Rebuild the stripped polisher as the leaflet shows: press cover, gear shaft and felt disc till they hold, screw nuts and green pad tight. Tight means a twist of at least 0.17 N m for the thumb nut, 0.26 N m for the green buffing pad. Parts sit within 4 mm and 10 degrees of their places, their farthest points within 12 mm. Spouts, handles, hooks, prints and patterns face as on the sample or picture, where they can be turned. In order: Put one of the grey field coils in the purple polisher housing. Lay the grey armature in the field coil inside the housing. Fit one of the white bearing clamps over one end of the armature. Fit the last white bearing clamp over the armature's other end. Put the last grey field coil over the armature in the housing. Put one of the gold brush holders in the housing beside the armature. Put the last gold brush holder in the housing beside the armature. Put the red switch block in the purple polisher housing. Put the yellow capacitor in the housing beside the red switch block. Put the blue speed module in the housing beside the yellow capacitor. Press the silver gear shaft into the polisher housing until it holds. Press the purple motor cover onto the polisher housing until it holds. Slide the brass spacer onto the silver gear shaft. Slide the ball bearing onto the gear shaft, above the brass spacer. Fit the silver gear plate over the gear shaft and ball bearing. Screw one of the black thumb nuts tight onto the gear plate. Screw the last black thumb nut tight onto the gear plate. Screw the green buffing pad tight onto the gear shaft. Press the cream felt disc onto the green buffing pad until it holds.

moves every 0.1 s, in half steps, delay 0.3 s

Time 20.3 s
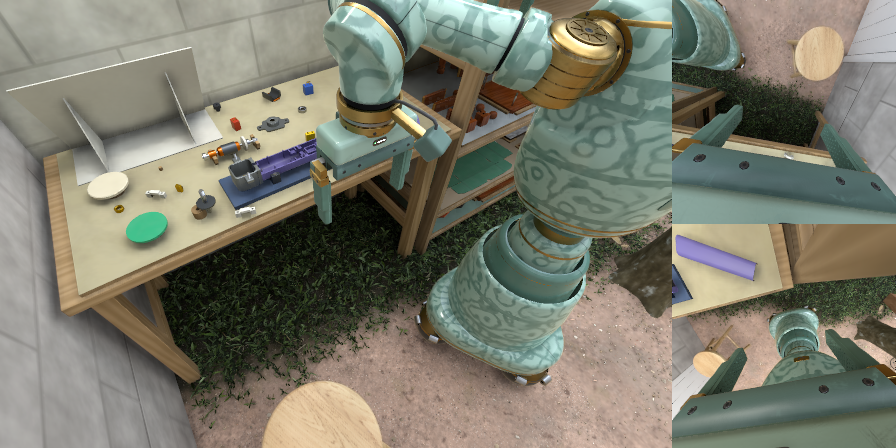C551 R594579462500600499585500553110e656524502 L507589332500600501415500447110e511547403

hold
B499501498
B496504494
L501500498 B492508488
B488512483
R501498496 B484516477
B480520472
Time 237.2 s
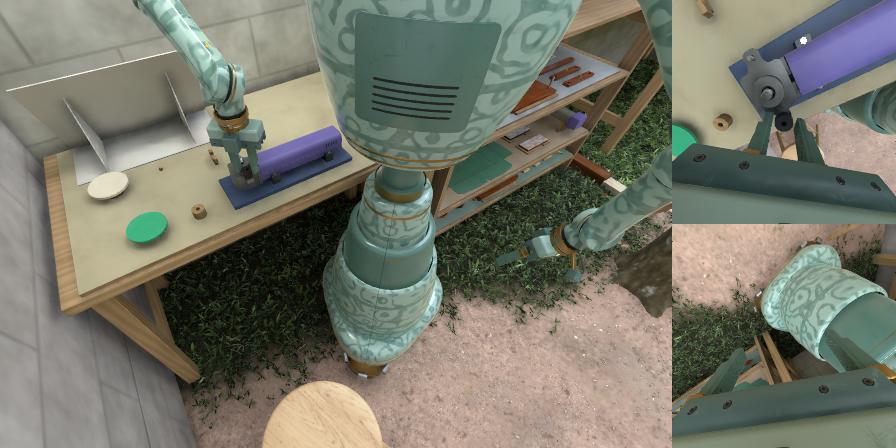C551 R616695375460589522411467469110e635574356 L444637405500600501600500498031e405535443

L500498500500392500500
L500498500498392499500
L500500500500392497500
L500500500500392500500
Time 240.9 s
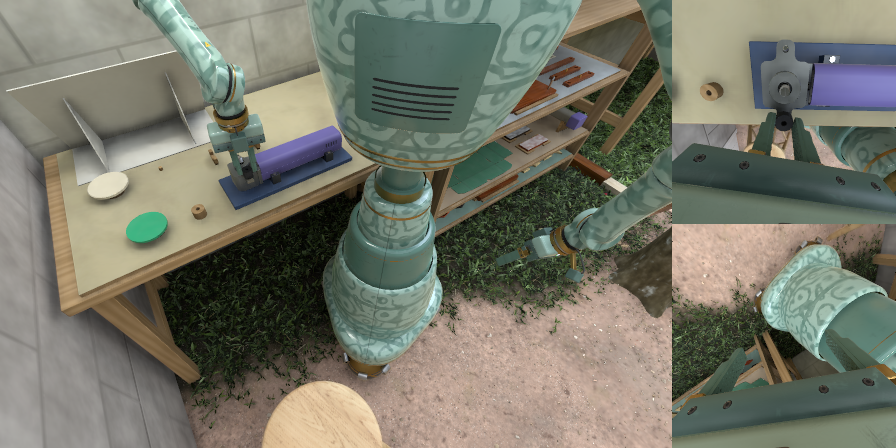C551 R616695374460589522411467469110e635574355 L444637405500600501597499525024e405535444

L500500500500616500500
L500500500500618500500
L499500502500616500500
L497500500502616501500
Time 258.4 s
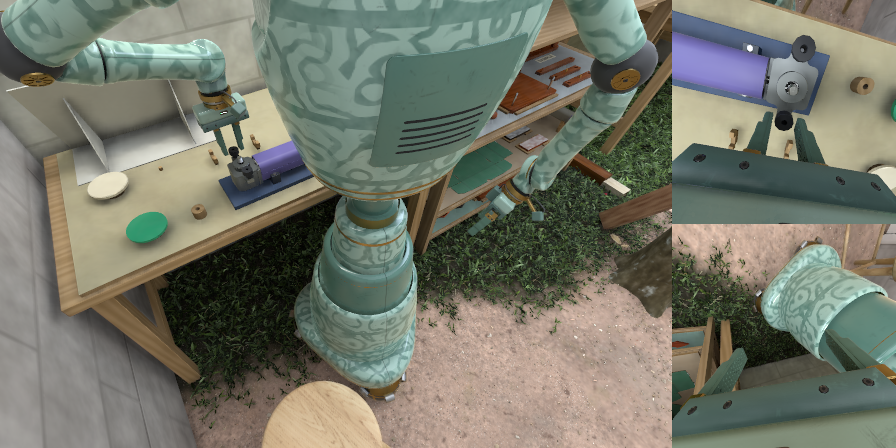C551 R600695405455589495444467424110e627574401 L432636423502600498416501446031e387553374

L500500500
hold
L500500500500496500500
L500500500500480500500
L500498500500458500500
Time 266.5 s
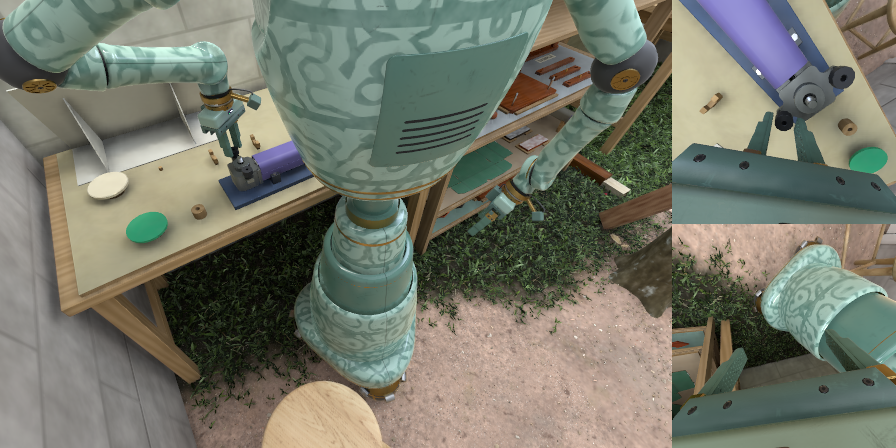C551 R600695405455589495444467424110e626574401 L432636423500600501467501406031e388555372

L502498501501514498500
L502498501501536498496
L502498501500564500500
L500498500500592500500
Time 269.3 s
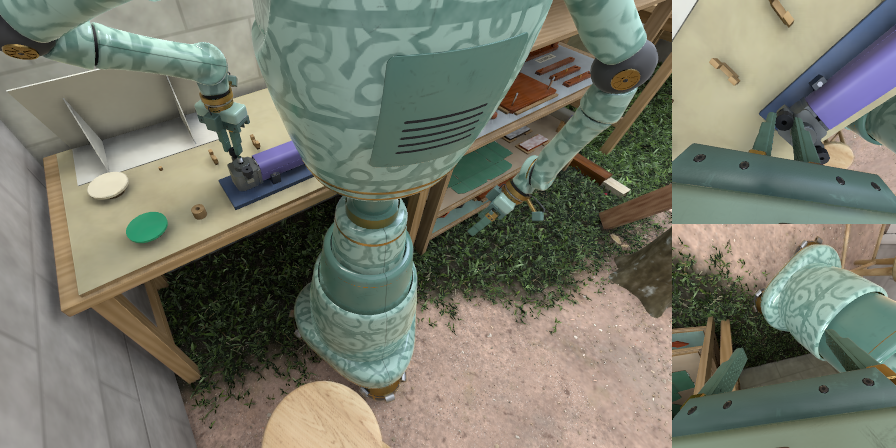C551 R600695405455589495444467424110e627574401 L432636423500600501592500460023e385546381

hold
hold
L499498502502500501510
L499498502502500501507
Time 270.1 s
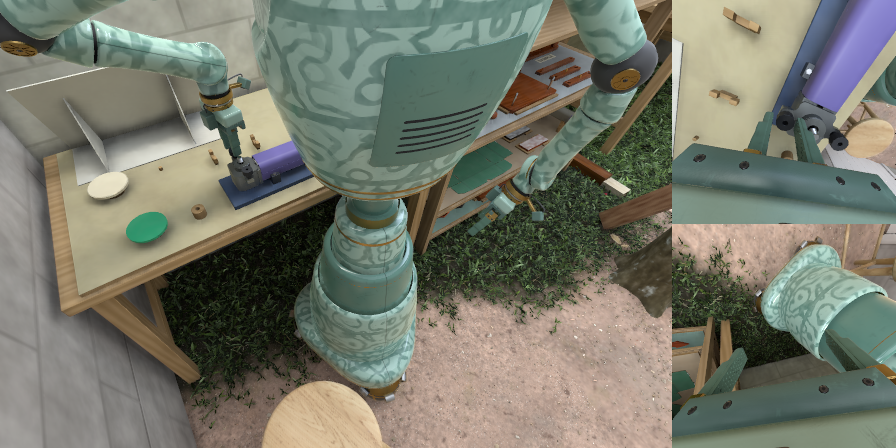C551 R600695405455589495444467424110e627574401 L432636424500600502568501427030e384545381

L501500498500450500500
L500500500500420500500
L500498500501396498500
L500500500501388498500
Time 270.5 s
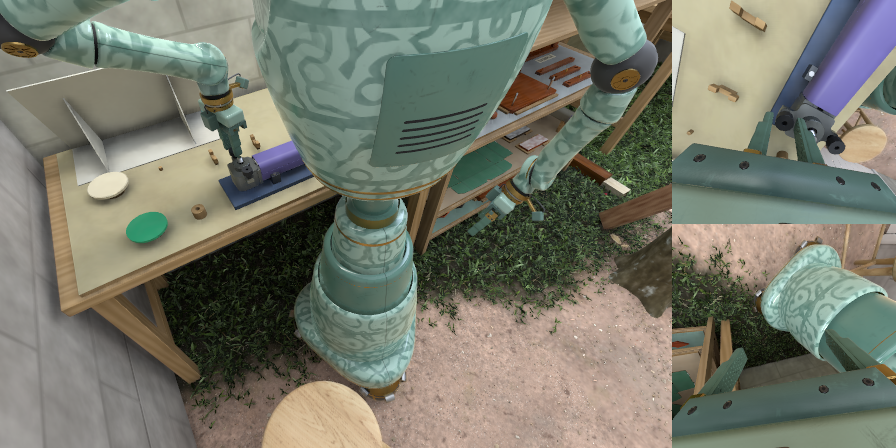C551 R600695405455589495444467424110e627574401 L432636423500600502577501437030e385546381

L500500500500386500500
L500500500500386500500
L500498500500386500500
L500500500500386500500
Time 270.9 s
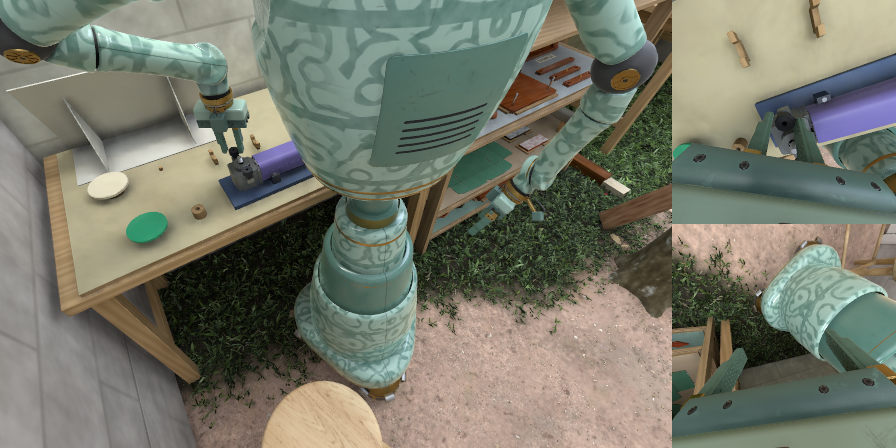C551 R600695405455589495444467424110e627574401 L432636423500600501600500509030e385547379

L501500498501386498500e500500497
L500500500503386500500
L500498500500386500500
L500500500500386500500
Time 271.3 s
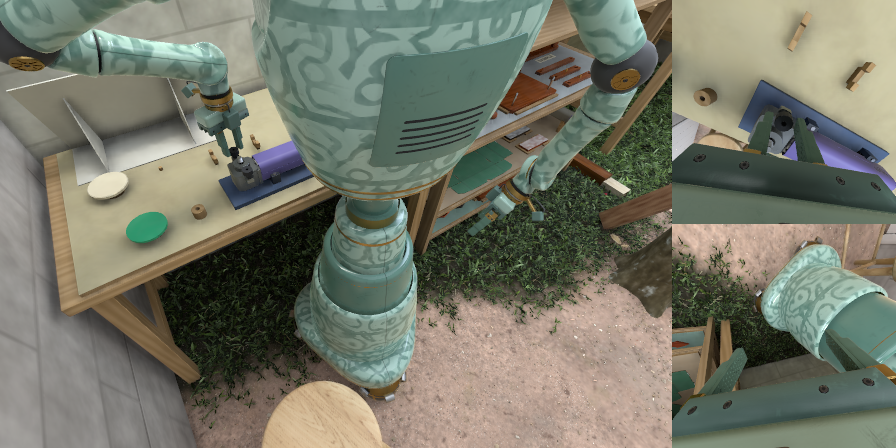C551 R600695405455589495444467424110e627574401 L432636423500600501557499582030e386549378

L500500500500386500500
L500500500500386500500
L500500500500386500500
L501500498501386498500
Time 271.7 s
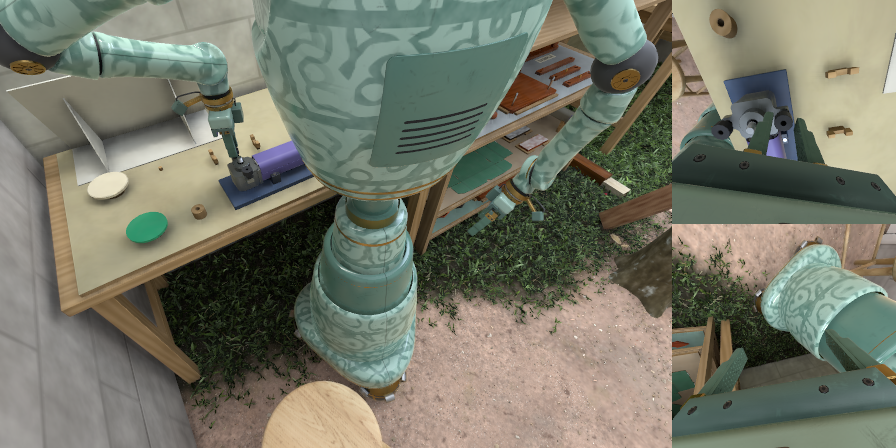C551 R600695405455589495444467424110e627574401 L432636423500600501473499596030e386550377

L501498498501388498500
L500498500500386500500
L500500500500386500500
L500500500500386500500
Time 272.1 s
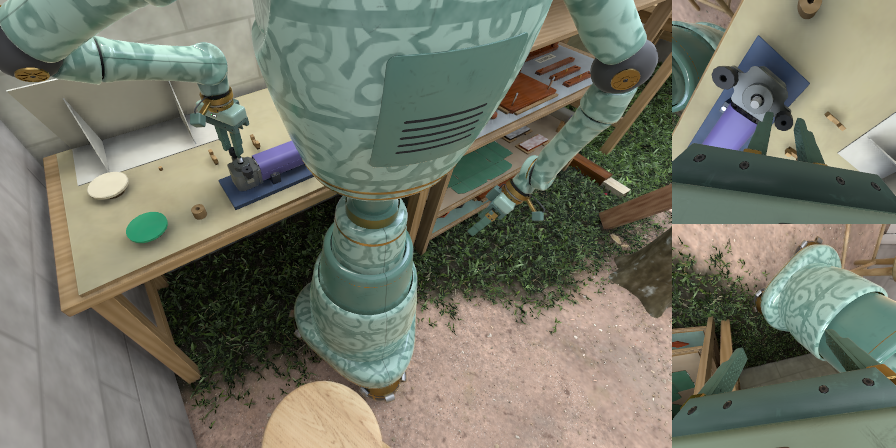C551 R600695405455589495444467424110e627574401 L432636423500600501409500542030e387552375

L500500500500386500500
L500500500501386498500
L500500500503390500500e501502496
L500500500502410501500
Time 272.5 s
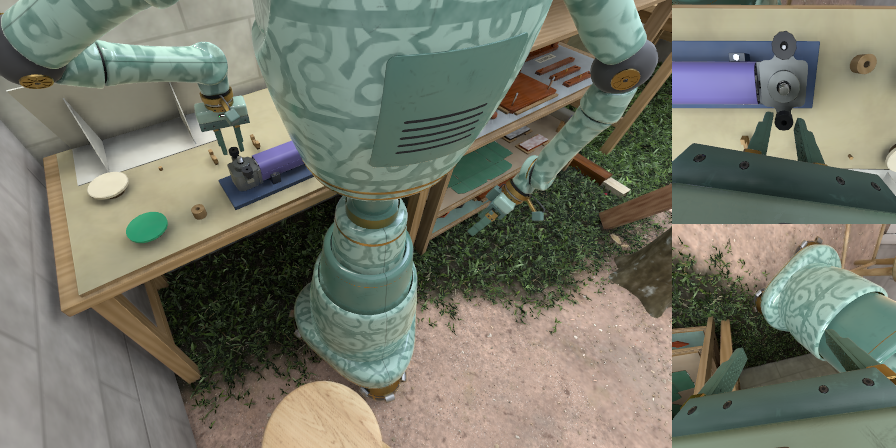C551 R600695405455589495444467424110e627574401 L432636423500600501410500457030e387553373

L502498501500436500490
L501498498500466500500
L500500500
hold
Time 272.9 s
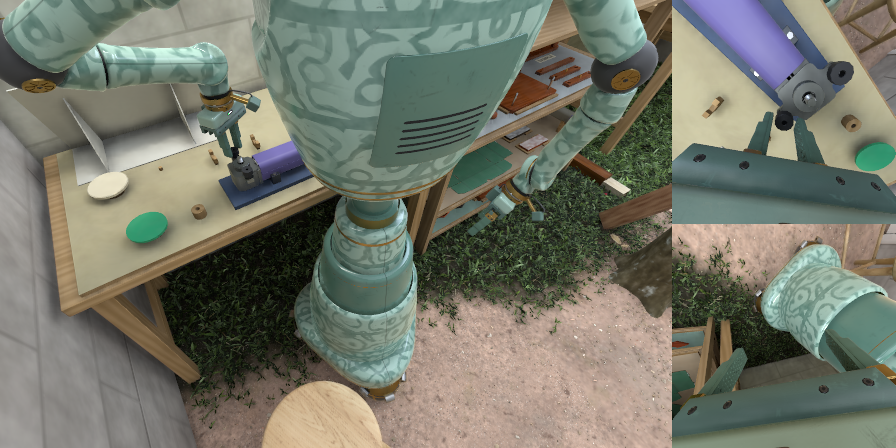C551 R599695405455589495444467424110e627574401 L432636423500600501462501407030e388554372

L500500500501504498500
L500500500500524500496
L500500500500550500500
L500500500500580500500
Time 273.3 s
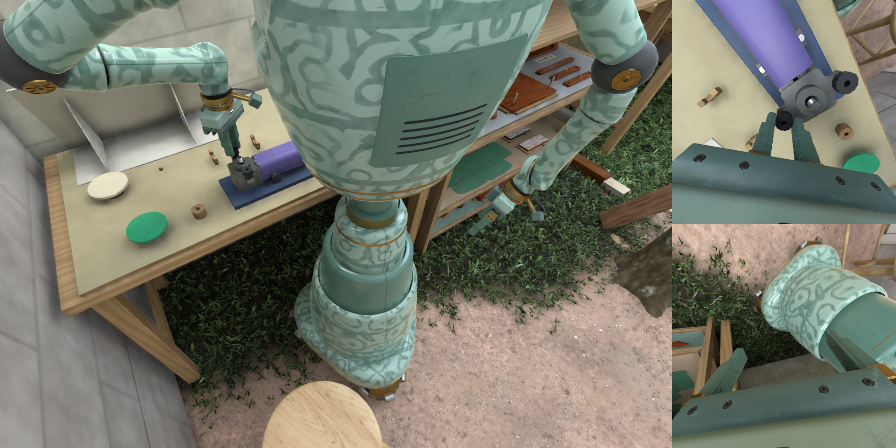C551 R600695405455589495444467424110e627574401 L432636423500600501471501404024e388555372

L500500500500604500500
L500500500499612502500
L500500500499614502500
L500500500499614502500
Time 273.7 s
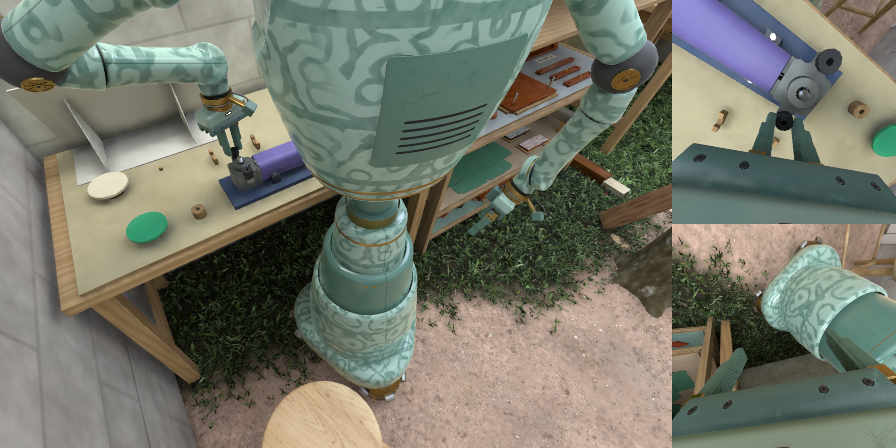C551 R600695405455589495444467424110e627574401 L432636423500600502431501428023e388554372

L500500500499614502500
L500500500499614502500e496490512
L500500500499614502500
L500500500500614503500
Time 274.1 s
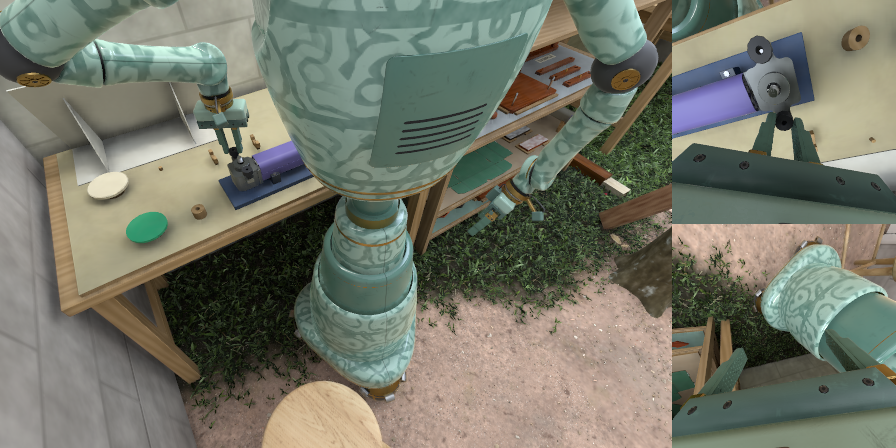C551 R600695405455589495444467424110e627574401 L432636423501600502400500506023e387553373

L500500500500614503500
L500500500500614500500
L500500500500616500500
L500500500500614500500
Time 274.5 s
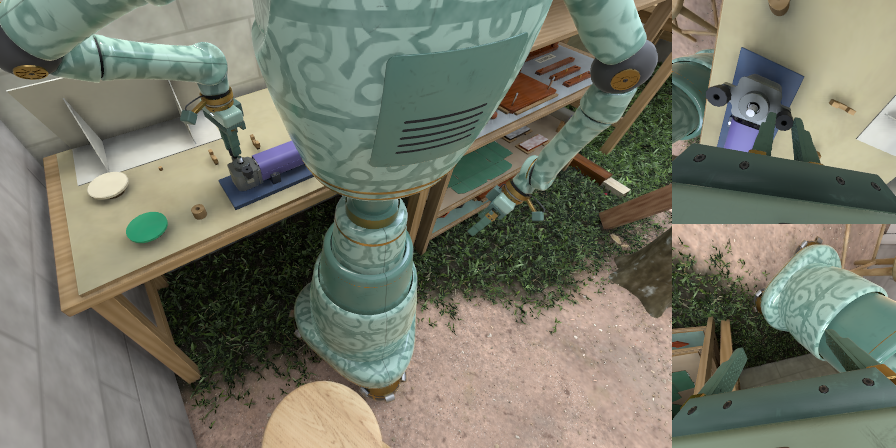C551 R600695405455589495444467424110e626574401 L432636423500600501441499581023e386551376

L500500500500614500500
L500500500499614502500
L499500502500614503500
L499500502500614500500e496488512
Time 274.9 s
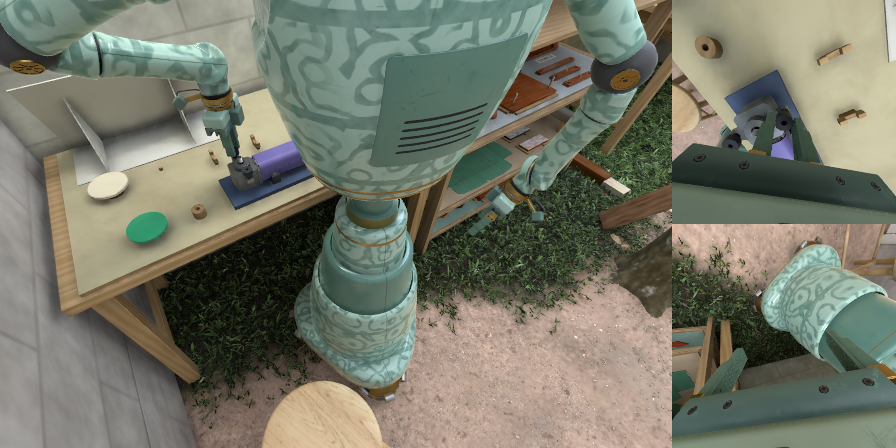C551 R600695405455589495444467424110e626574401 L432636423500600501524499597023e386550377

L499500502499614502500
L499500502499614502500
L499500502500614500500
L499500502502614501500
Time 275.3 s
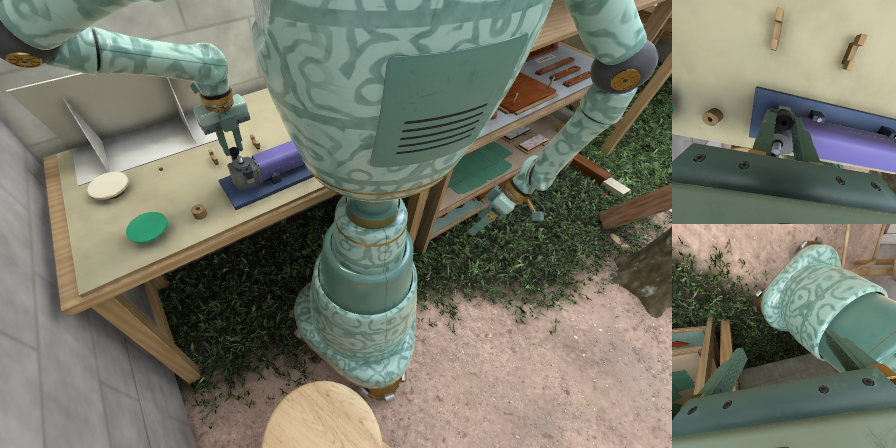C551 R600695405455589495444467424110e626574401 L432636423500600501590499544023e385548379

L499500502502610501500
L499500502500590503500
L499500502500566503500
L499500502502536501500
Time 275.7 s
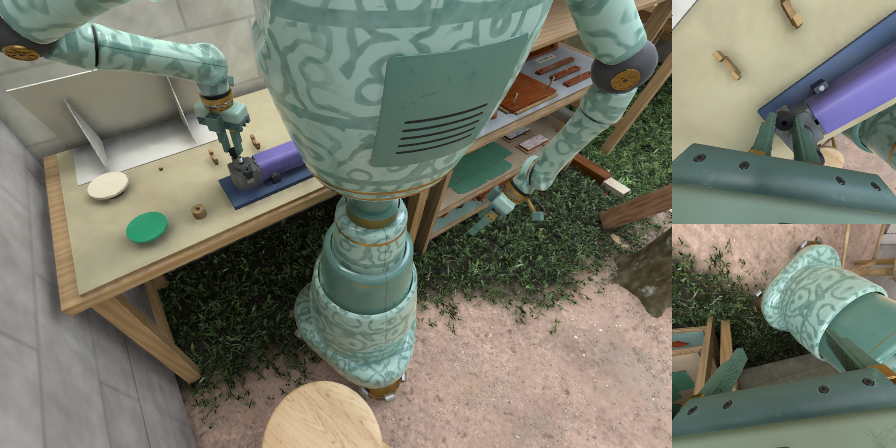C551 R600695405455589495444467424110e627574401 L432636423500600501595500470023e385546380

hold
hold
L499500502500500500510
L499500502500500500507
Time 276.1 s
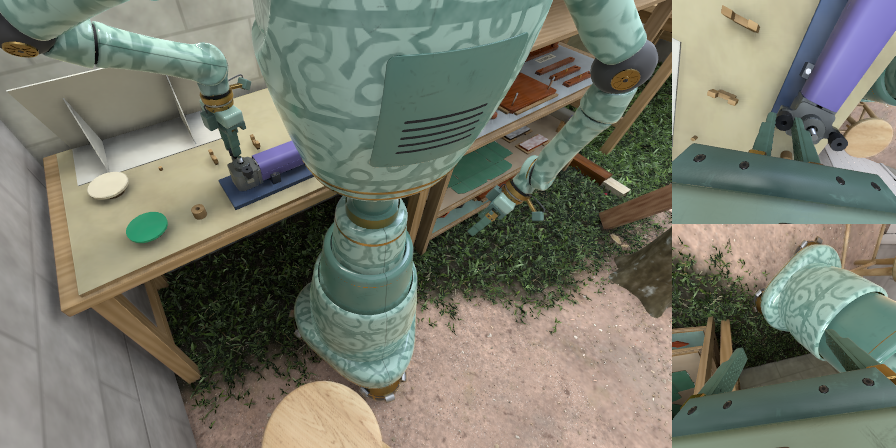C551 R600695405455589495444467424110e627574401 L432637423500600501568501427023e385546382

L500500500502496501500
L501500498502476501500
L501500498500452500500
L501500498501424498500
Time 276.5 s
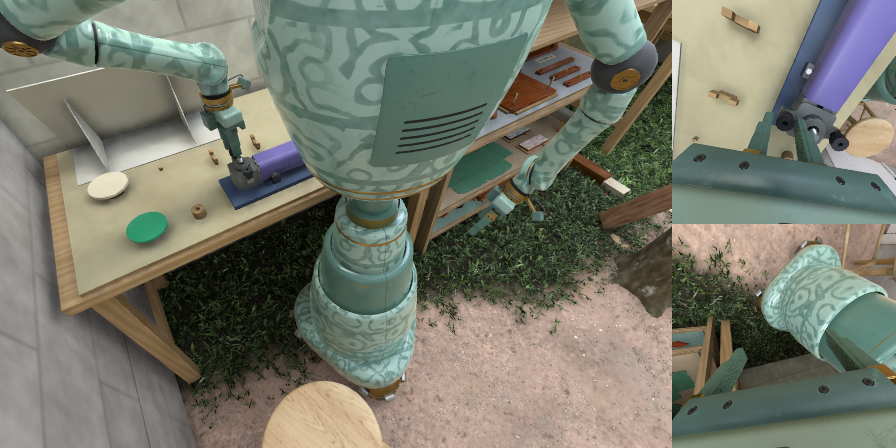C551 R600695405455589495444467424110e627574401 L432637424500600501568501427030e385546382

L500498500501402498500
L500498500500392500500
L500500500500390500500
L500500500500392500500
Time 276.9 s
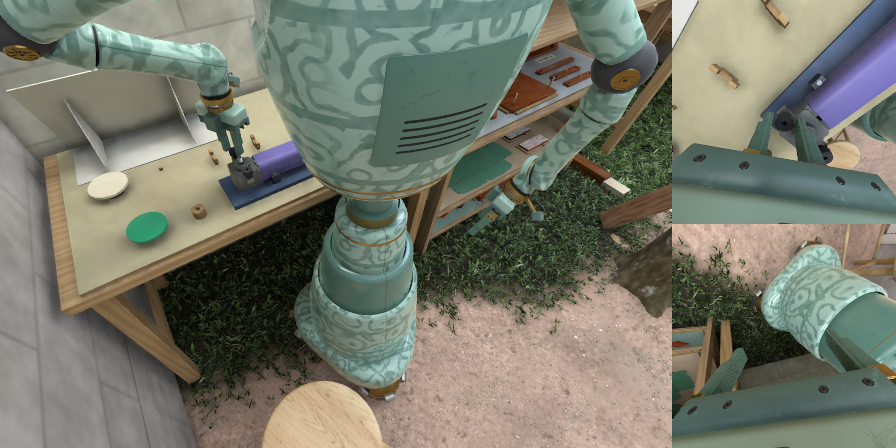C551 R600695405455589495444467424110e627574401 L432637423500600501593500464030e385547381

L500500500500392500500e500502497
L501500498502390501500
L500500500502390501500
L500500500501392498500
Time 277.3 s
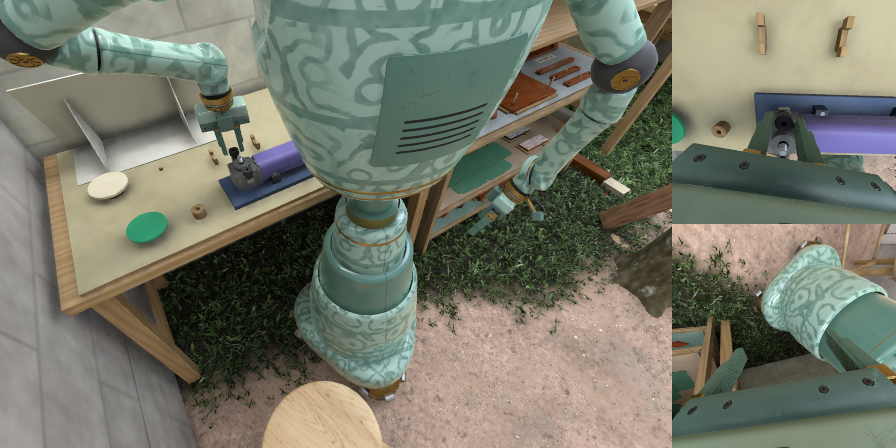C551 R600695405455589495444467424110e627574401 L432636423500600501594500535030e385548379

L500500500501392498500
L500500500500390500500
L500498500500390500500
L500500500500392500500
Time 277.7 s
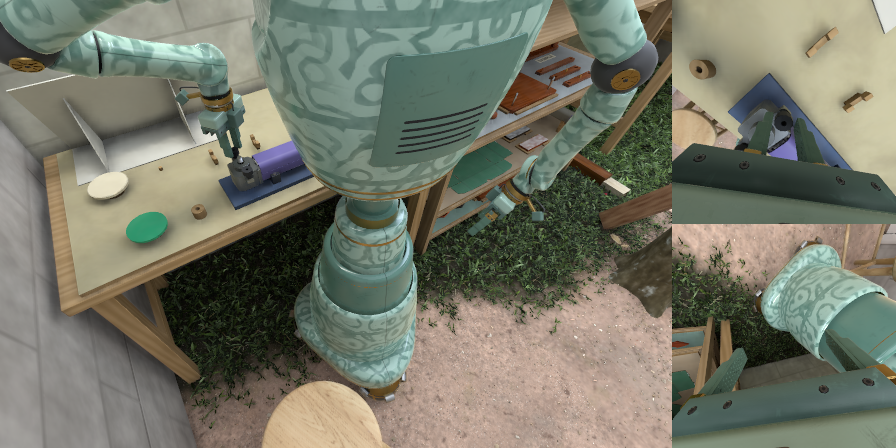C551 R600695405455589495444467424110e627574401 L432637423500600501527499596030e386549377

L500500500500392500500
L501500498501390498500
L501500498501390498500
L500498500500392500500e501502498
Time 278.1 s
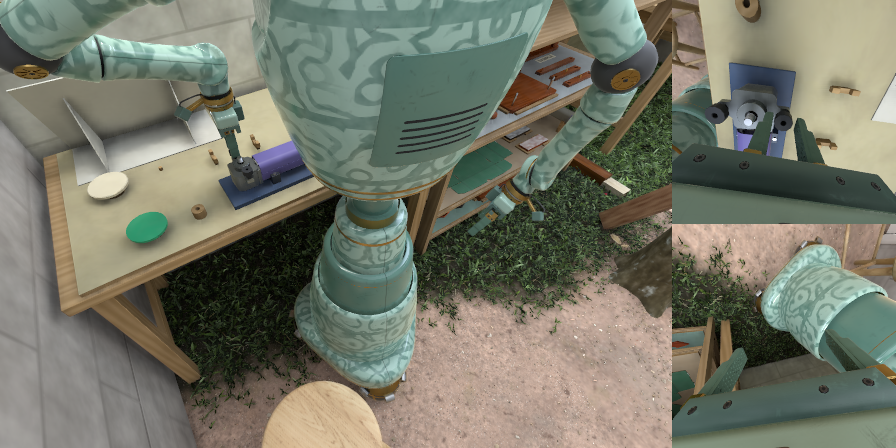C551 R600695405455589495444467424110e627574401 L432637423500600501446499584030e386551376

L500500500500392500500
L500500500500390500500
L500500500500390500500
L500500500501392498500
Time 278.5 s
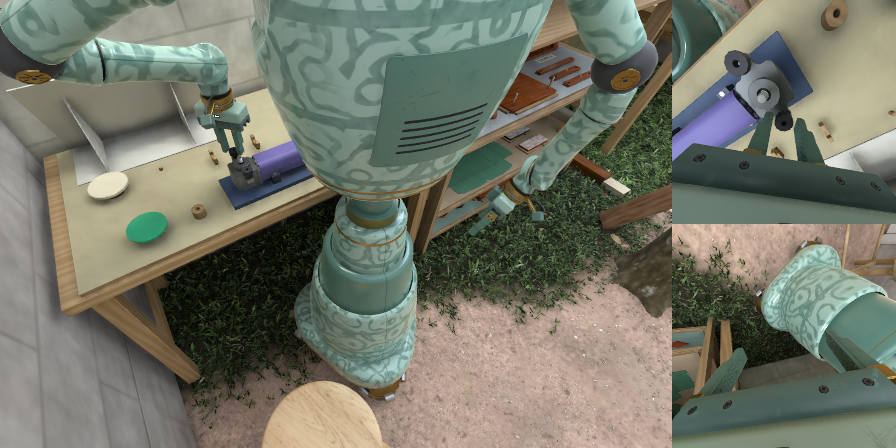C551 R600695405455589495444467424110e627574401 L432637423500600501404500527030e387552374

L500498500503392500500
L500498500500390500500
L503500500500394500500
L500500500500414500500
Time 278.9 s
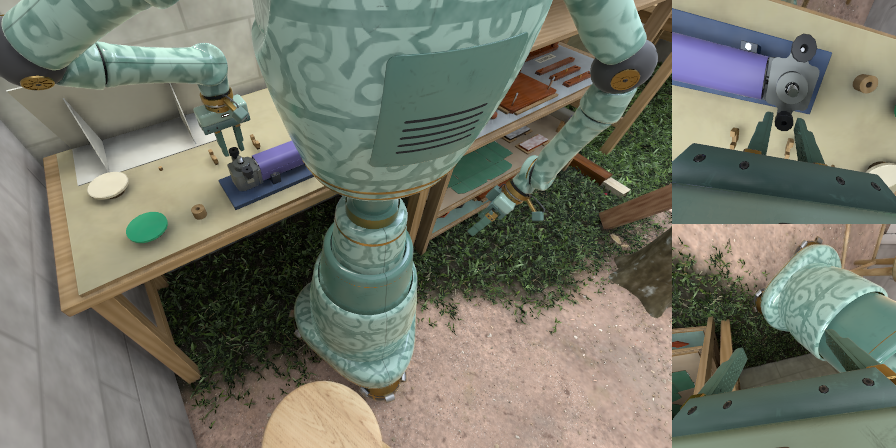C551 R600695405455589495444467424110e626574401 L432637423500600501415501447030e388554373

L500500500501440498500
L500500500500468500500
L500500500500490500500
hold
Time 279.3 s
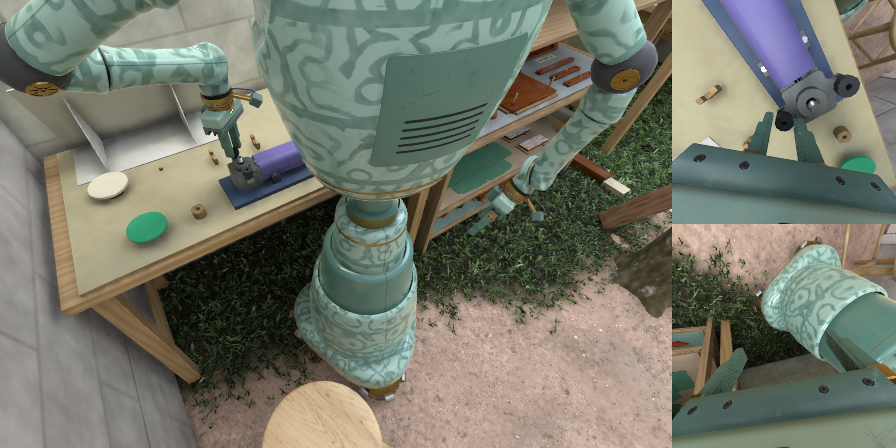C551 R600695405455589495444467424110e626574401 L432637423500600501481501402030e388556371

L498500499500500500490
hold
L500498500
hold
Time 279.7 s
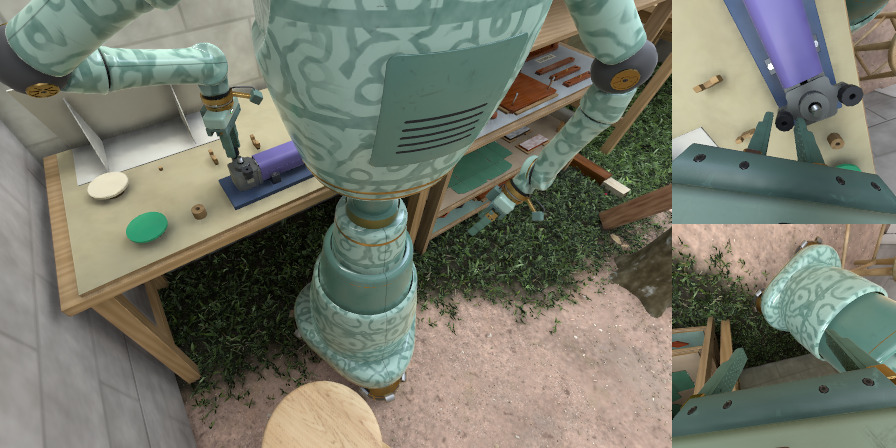C551 R600695405455589495444467424110e626574401 L432637423500600501490501401030e389556371

L500498500502500501496
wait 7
L500496500500524500500
L500496500500552500500e494490508
L500496500500580500500
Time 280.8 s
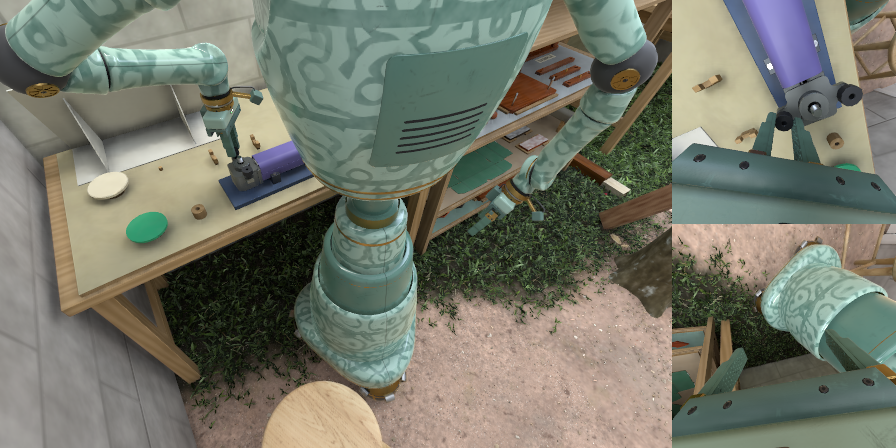C551 R600695405455589495444467424110e626574401 L432637423500600501490501400023e389556371

L500496500500602500500
L500496500500610500500
L500496500500612500500
L500496500499614502500
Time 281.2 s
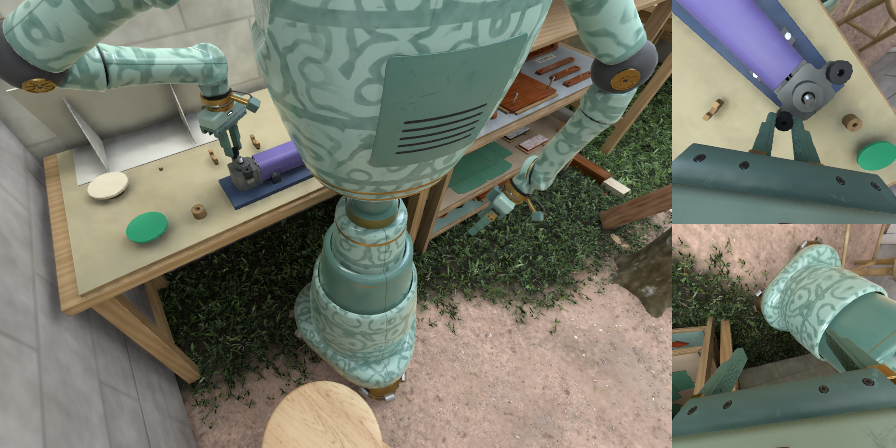C551 R599695405455589495444467424110e627574401 L432637423500600501455501411023e388555372

L500496500499614502500
L500496500500614500500
L500496500500614500500
L501496498499616502505
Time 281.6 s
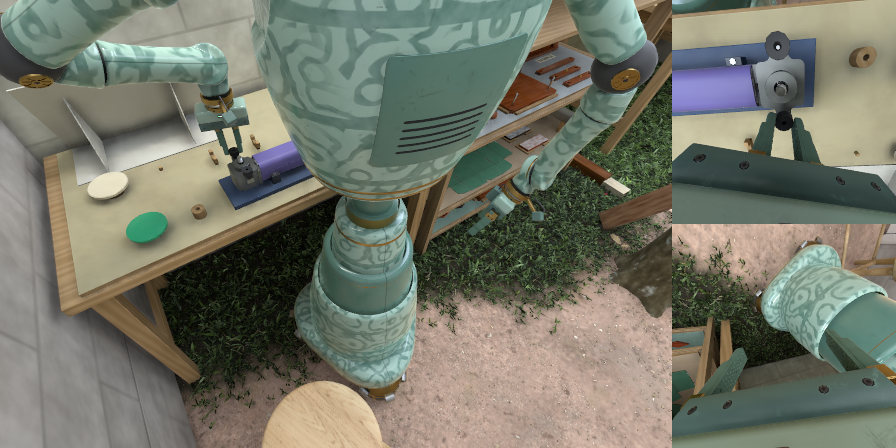C551 R600695405455589495444467424110e627574401 L432637423500600501401500485024e387553373

L500498500499618502500e495488514
L500498500500616500500
L498498499500616500500
L498498499500616503500
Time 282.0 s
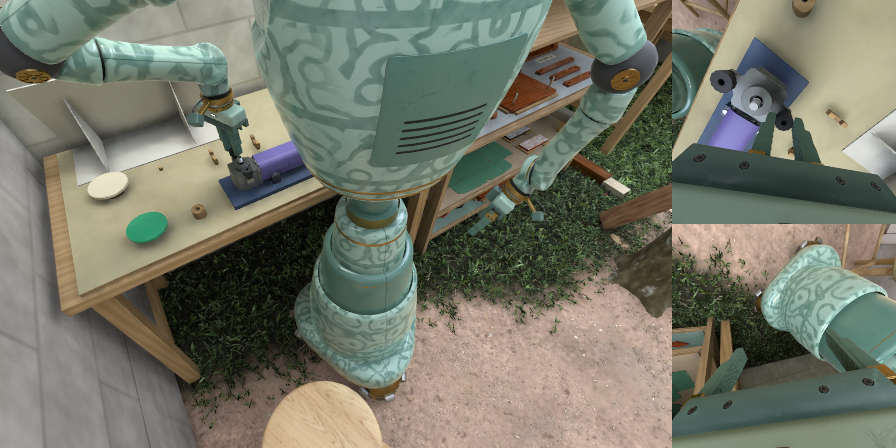C551 R599695405455589495444467424110e627574401 L432637423500600501424499565024e387552375

L500498500500616503500
L500498500500618500500
L500498500500618500500
L500498500500616500500
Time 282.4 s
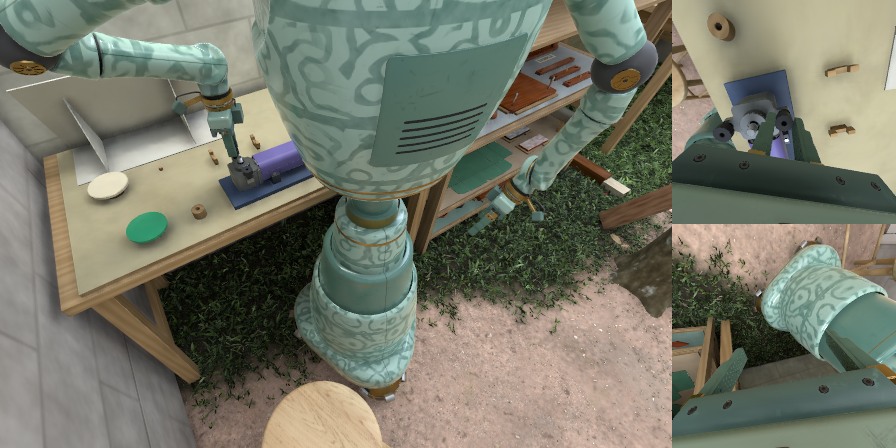C551 R599695405455589495444467424110e627574401 L432636423500600501499499600025e386550377

L501498498500616500500
L500498500499616502500
L500498500499618502500
L500498500500616500500
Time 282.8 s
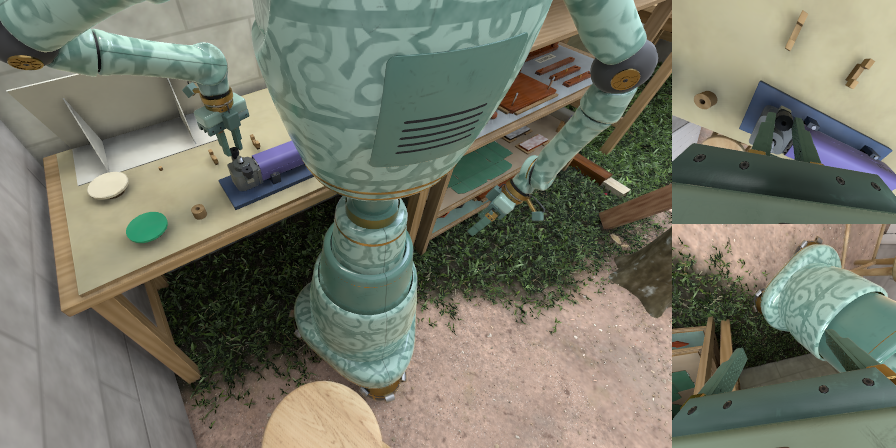C551 R600695405455589495444467424110e627574401 L432636423500600501576499565024e385549378

L498500499500610500500e497488510
L498500499499594502500
L498498499499568502500
L498498499500544500500
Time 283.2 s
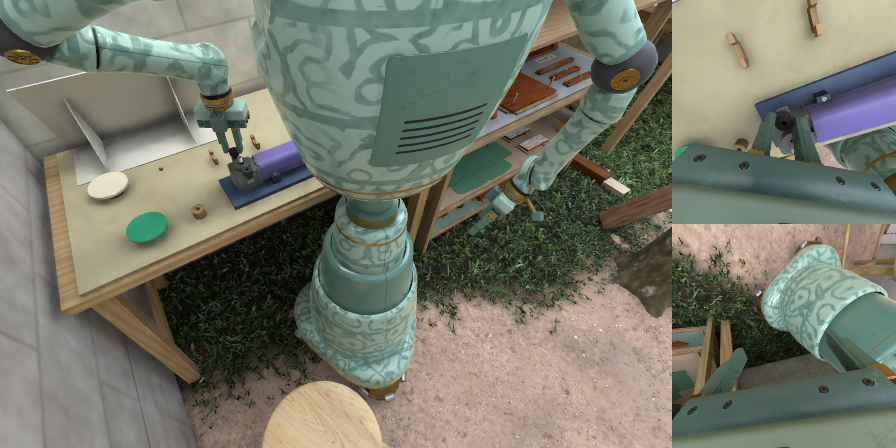C551 R600695405455589495444467424110e627574401 L432636423500600502599500486025e385547379

L500500500500526500500
L500500500500514500500
L500500500500508500500
hold
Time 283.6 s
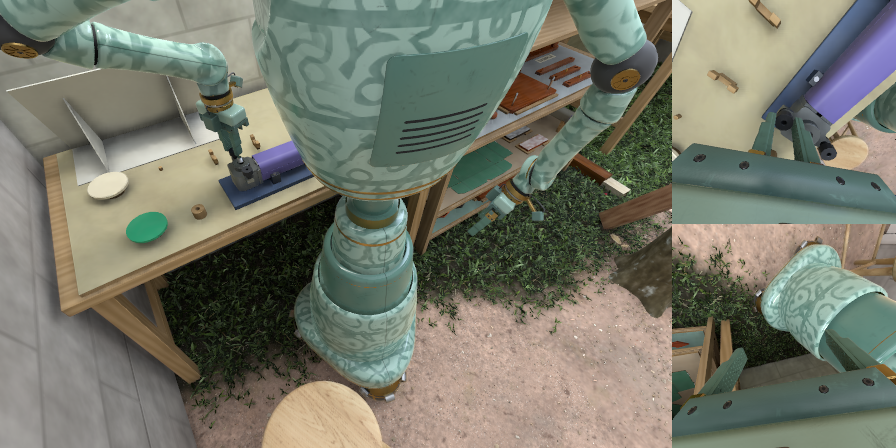C551 R600695405455589495444467424110e627574401 L432636423500600501584501445024e385546381

hold
hold
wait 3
L499502502500502500510
L499502502500502500507
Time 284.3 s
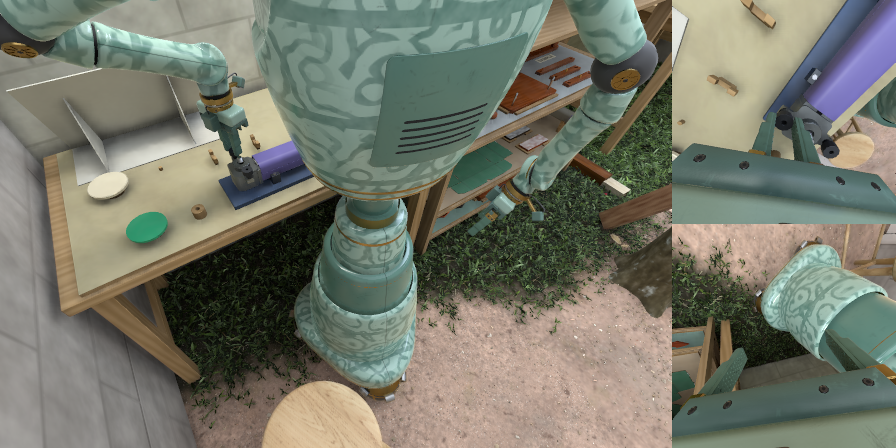C551 R600695405455589495444467424110e627574401 L432636423500600501581501442024e385546381

L500500500
hold
hold
hold
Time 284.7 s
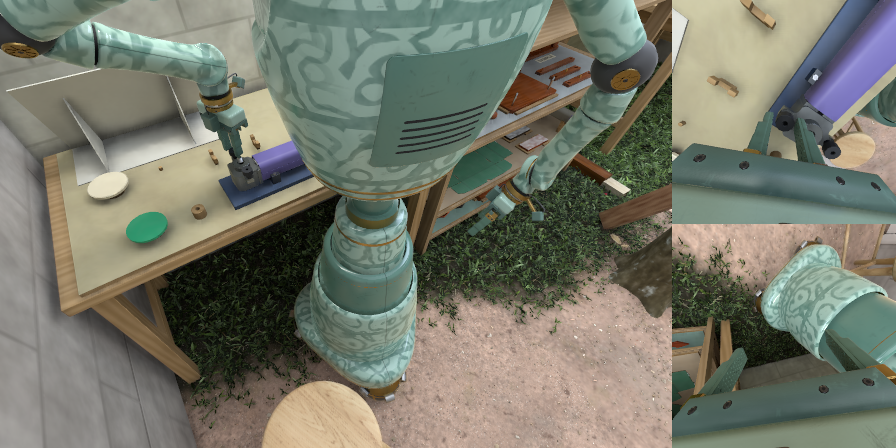C551 R600695405455589495444467424110e627574401 L432637423500600501581501441031e385546381

L500490500
L500478500
L498464499500498500500
L495454496500494500500
L492456491500484500500
